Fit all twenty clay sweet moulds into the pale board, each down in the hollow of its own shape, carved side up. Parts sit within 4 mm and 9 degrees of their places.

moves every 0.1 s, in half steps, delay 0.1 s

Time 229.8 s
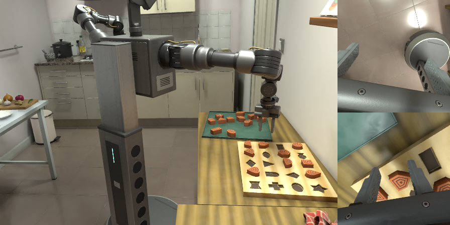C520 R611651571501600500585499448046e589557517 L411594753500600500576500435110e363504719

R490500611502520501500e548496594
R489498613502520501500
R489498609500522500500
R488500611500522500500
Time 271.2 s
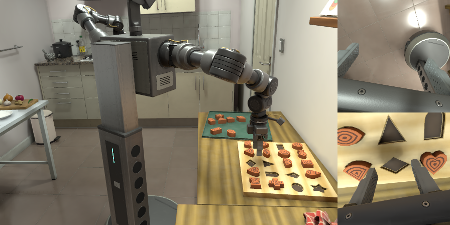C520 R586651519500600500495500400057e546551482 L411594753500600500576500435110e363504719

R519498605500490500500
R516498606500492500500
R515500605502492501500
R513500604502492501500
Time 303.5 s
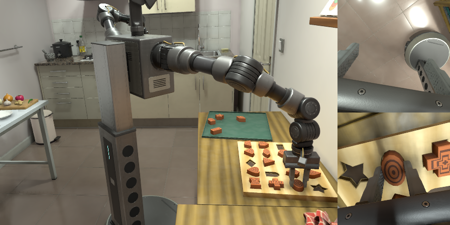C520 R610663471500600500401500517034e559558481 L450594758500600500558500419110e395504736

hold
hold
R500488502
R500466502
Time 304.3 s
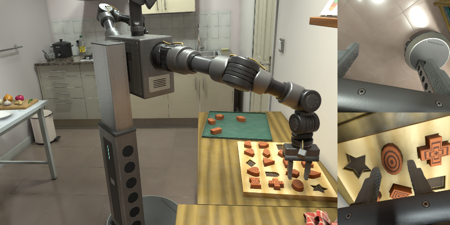C520 R610655473500600500401500516045e555557478 L450594758500600500558500419110e395504736

R479486584500490500500
R475492597502488500500
R474496601502488502500
R472498601500488502500
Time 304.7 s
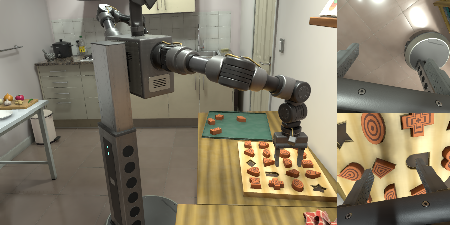C520 R606651490501600500400501509071e552557476 L450594758500600500558500419110e395504736

R470500602500488500500
R468500600502486500500
R468500600502486500500
R468500602502488500500
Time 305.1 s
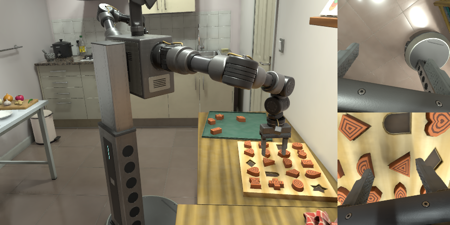C520 R599651512500600500400500500071e556556478 L450594758500600500558500419110e395504736

R466500602502488502500
R464500599500486502500
R465500597500486500500e556498550
R460500599502488500500e561494559
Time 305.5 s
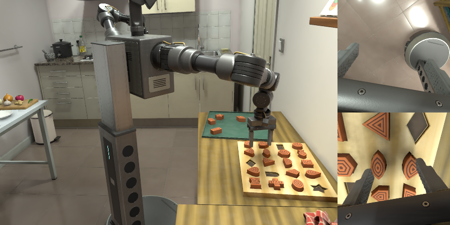C520 R592651533500600500401500490071e565557486 L450594758500600500558500419110e395504736

R460500599502488500500
R461498597500488500500
R459500596500488502500
R459500596500486502500
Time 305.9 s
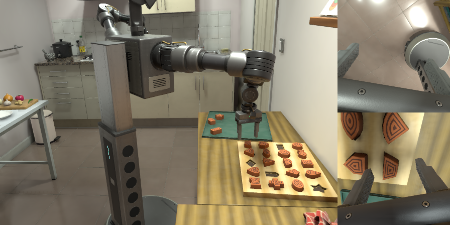C520 R584651555501600500402501481071e579556500 L450594758500600500558500419110e395504736

R457500596502486500500
R455500596502488500500e548504610
R453500595500488500500e546500622
R453498593500486500500
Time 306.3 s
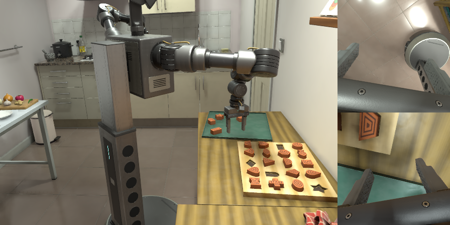C520 R574651575500600500404500472071e591557523 L450594758500600500558500419110e395504736

R451500595500486500500
R449504595500488500500e517498637
R453510585502488500500e506490627
R461516572502488500500e498500603
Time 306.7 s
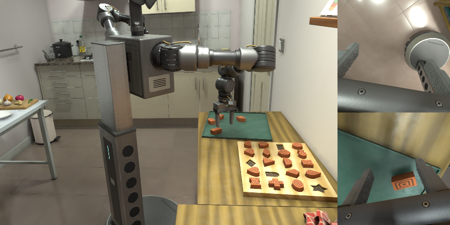C520 R564651596501600500407500462071e596558552 L450594758500600500558500419110e395504736

R470524554500492502500
R482528533500496502500
R489526514500496500500
R495514505
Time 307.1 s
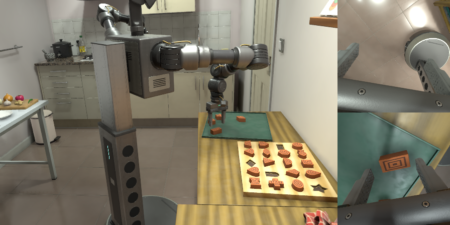C520 R557656608500600500410500457071e595560569 L450594758500600500558500419110e395504736

hold
hold
hold
R502514498
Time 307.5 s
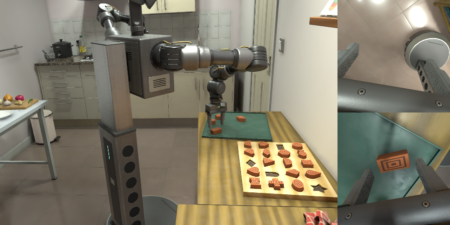C520 R557658609500600500410500456071e595562571 L450594758500600500558500419110e395504736

R502528498
R500532498
R500526500
R500516500
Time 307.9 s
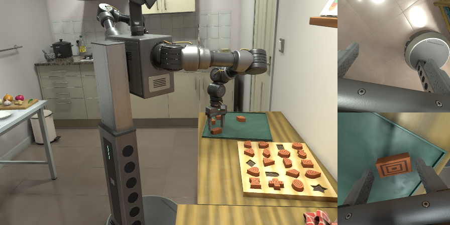C520 R557662609500600500410500456071e595566570 L450594758500600500558500419110e395504736

R498508500
hold
hold
R500500500502500500477
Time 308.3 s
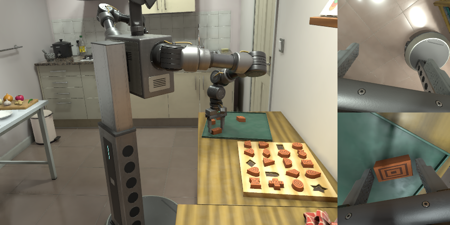C520 R557665609500600500410500456071e594568570 L450594758500600500558500419110e395504736

hold
hold
hold
hold
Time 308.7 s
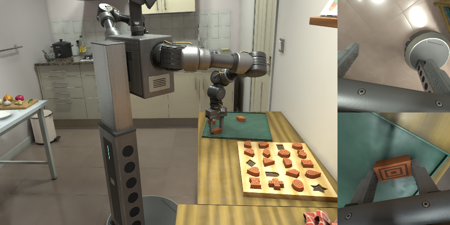C520 R557665609500600501410500456054e595568570 L450594758500600500558500419110e395504736

hold
hold
R500500500500500500490
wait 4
R500486498
R500470498
R500456500
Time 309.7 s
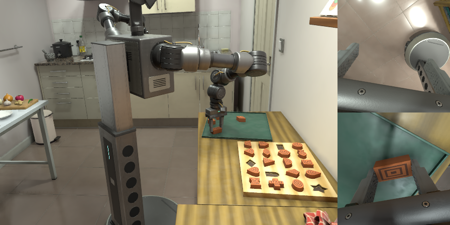C520 R557663609500600501410500456054e595567569 L450594758500600500558500419110e395504736

R502450498
R512456490498496500500
R524468480498492500500e507466469
R540478466500484500500e509472439
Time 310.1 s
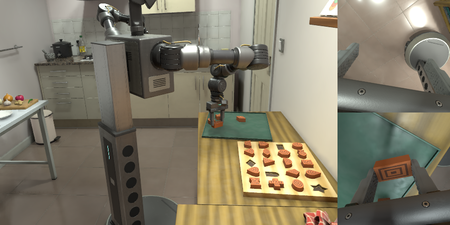C520 R558654607500600500411500454054e596560568 L450594758500600500558500419110e395504736

R557486451500478500500e505480416
R569492439500474500500e501482399
R574496434500470500500
R576496434500470500500
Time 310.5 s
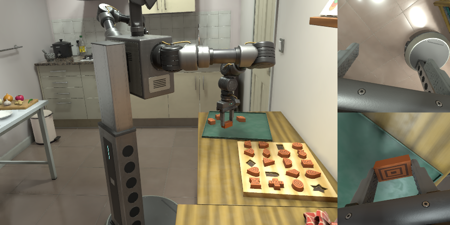C520 R571651596500600500420500440054e597555551 L450594758500600500558500419110e395504736

R578498434500470500500
R578500434500468498500
R576500434500468498500e479490431
R579500431498468500500
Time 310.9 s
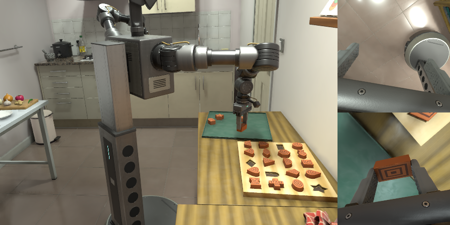C520 R588651582500600501436500423054e593554530 L450594758500600500558500419110e395504736

R579498433500468500500
R576500434500468500500
R578500434500468498500
R578502434498468498500
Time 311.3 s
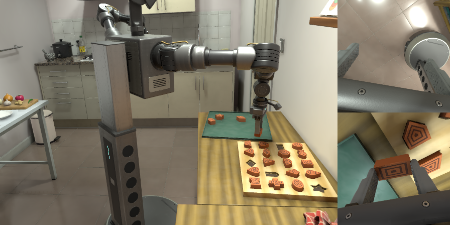C520 R605651568499600501456500410054e589552518 L450594758500600500558500419110e395504736

R576504436498470498500
R567506443500472500500e495496493
R553510454500476500500e500498502
R535514472500482498500e502502502
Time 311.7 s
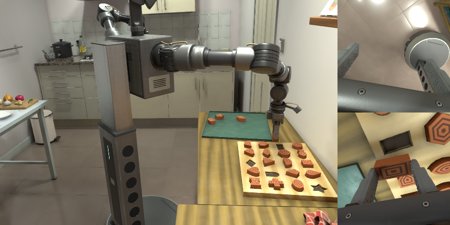C520 R620652555499600501476500403054e587552514 L450594758500600500558500419110e395504736

R521518483500488498500
R510512492
hold
hold
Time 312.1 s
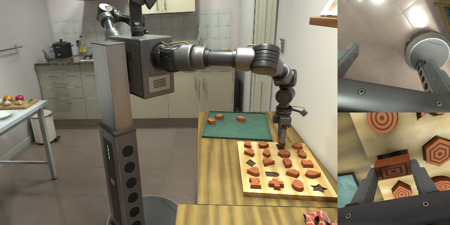C520 R624655551500600500483500401054e587553515 L450594758500600500558500419110e395504736

hold
hold
R500512500
R500526500
R498528500
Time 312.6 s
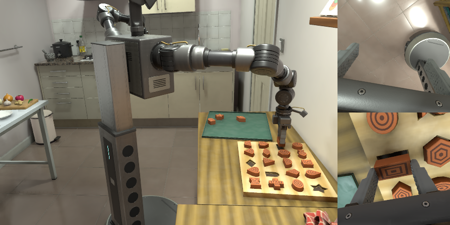C520 R624657551500600501483500401054e587554515 L450594758500600500558500419110e395504736

R500522500
R500516500
R500510500
R500504500
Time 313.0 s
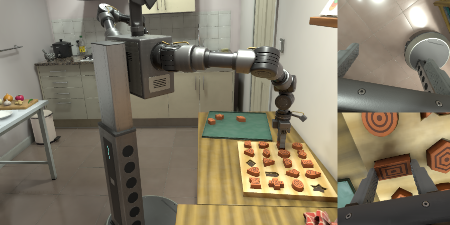C520 R624661551500600500483500401054e588556516 L450594758500600500558500419110e395504736

hold
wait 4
R498498500
hold
hold
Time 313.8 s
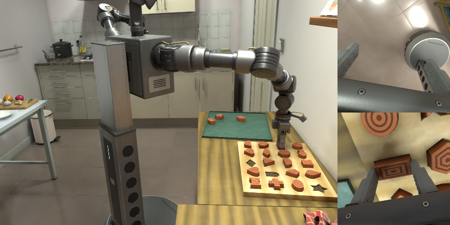C520 R624662551500600500483500401054e588556516 L450594758500600500558500419110e395504736

hold
R500500500500500500511
hold
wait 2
R500488500
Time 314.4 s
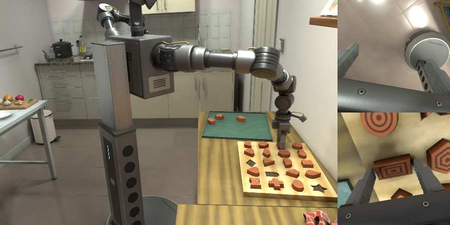C520 R624662551500600501483500401065e588556516 L450594758500600500558500419110e395504736

R500468500
R497458508
R494458521
R489468543
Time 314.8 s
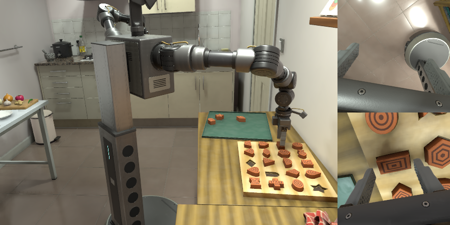C520 R624656552500600501483501401065e587554515 L450594758500600500558500419110e395504736

R485478564
R482488582
R478494594e523492569
R477496599
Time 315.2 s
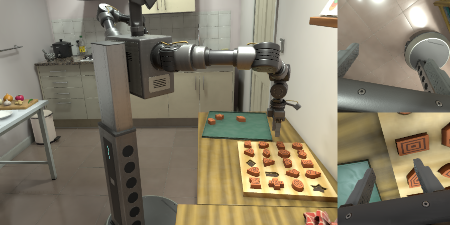C520 R621651565500600501483501401065e590552521 L450594758500600500558500419110e395504736

R476498601
R475500599
R474500601
R476500601
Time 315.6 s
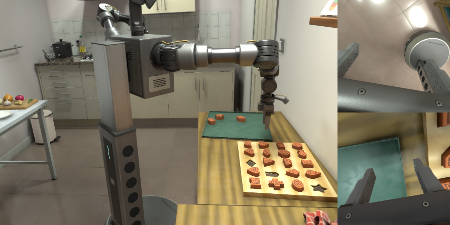C520 R615651586500600500483500401065e595552537 L450594758500600500558500419110e395504736

R476500601500502500500
R475500599e505502590
R477498599e500500591
R477498599e494500592
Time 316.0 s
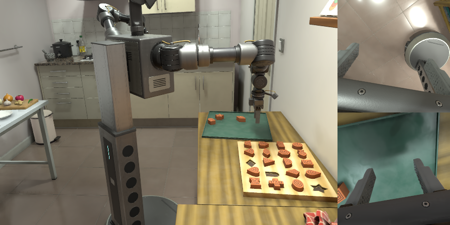C520 R610651608500600500482500402065e597553556 L450594758500600500558500419110e395504736

R476500601
R477500599
R476504601
R478510594
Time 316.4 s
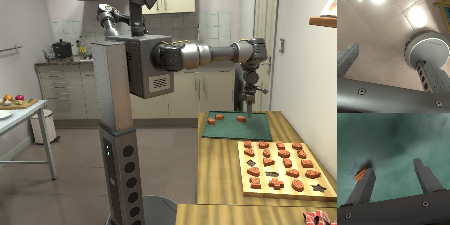C520 R605651630500600500482500402065e594554577 L450594758500600500558500419110e395504736

R480516580
R486522556
R492530535
R497528518
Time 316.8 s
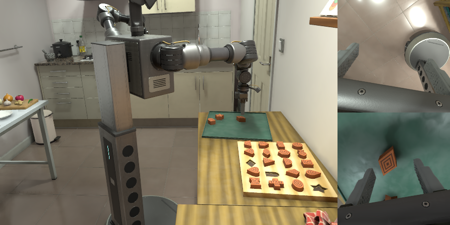C520 R601654647500600500482500402065e589558593 L450594758500600500558500419110e395504736

hold
hold
hold
hold
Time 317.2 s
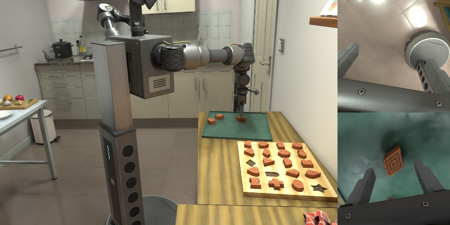C520 R601658649500600500482500402065e587561596 L450594758500600500558500419110e395504736

R500514500
R500530500
R500532500
R500526500
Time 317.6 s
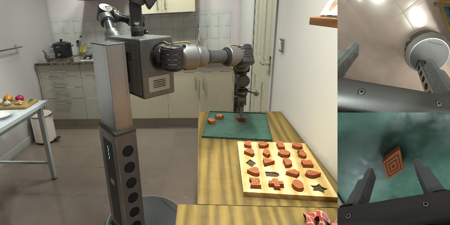C520 R600661649500600500482500402065e587563597 L450594758500600500558500419110e395504736

R500516500
R500508498
hold
hold
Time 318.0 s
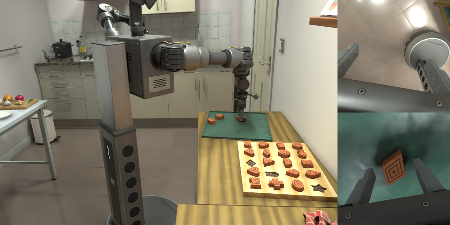C520 R601664649500600500482500402065e586565598 L450594758500600500558500419110e395504736

R500500500500500500460
hold
hold
hold
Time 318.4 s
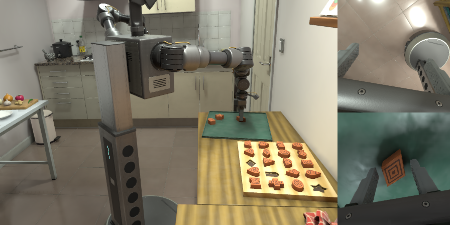C520 R601665649500600500482500402047e586565598 L450594758500600500558500419110e395504736

hold
hold
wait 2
R500486500500500500490
R500472500
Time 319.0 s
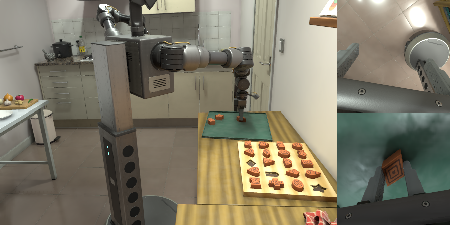C520 R601665649500600500482500402031e586565598 L450594758500600500558500419110e395504736

R500456500
R498448498
R497454483500504500500
R494468464500508500500e519470461
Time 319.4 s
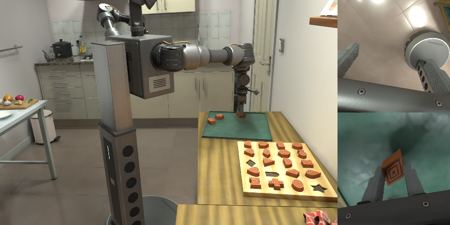C520 R600656649500600500482500402031e588560596 L450594758500600500558500419110e395504736

R490480439500512502500
R488486419500516502500
R485492402500520500500
R484494392500524500500
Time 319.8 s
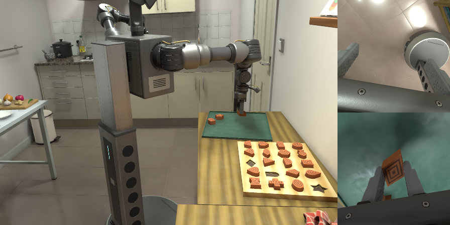C520 R598651637500600500474500404031e593555583 L450594758500600500558500419110e395504736

R483498389500524502500
R483500387500524502500
R483500389500524500500
R483500389500524500500e496494394
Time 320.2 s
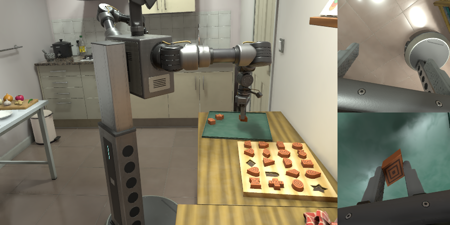C520 R595651614500600500457500410031e597556559 L450594758500600500558500419110e395504736

R481500387498524502500
R481500387498524502500
R483500389500524500500
R483500389500522500500
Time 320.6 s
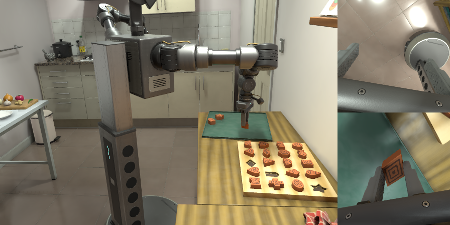C520 R591651590500600500441500419031e594555536 L450594758500600500558500419110e395504736

R483500389500522500500
R483500387500524500500
R483500387500524502500
R483500387498524502500
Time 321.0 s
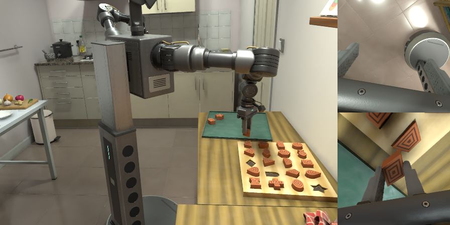C520 R588651566500600501428501430031e585556511 L450594758500600500558500419110e395504736

R482498391498524500500
R482500391500524500500
R481502389500524500500
R482504391500522500500
